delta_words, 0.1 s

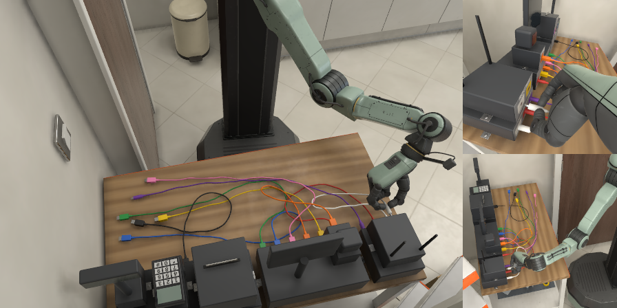R 428 1023 478, 8 88 -47, -99 0 -16, 0, tips 23 43 129, 25 67 131, 8 54 76, -14 52 67. Base. Camera 1108, -1 84 55, 100 2 0

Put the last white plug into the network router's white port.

R right 2 up 1 near 4 tipaway 0 open 1t501504498i501495498m500500500r500500500 B500500500
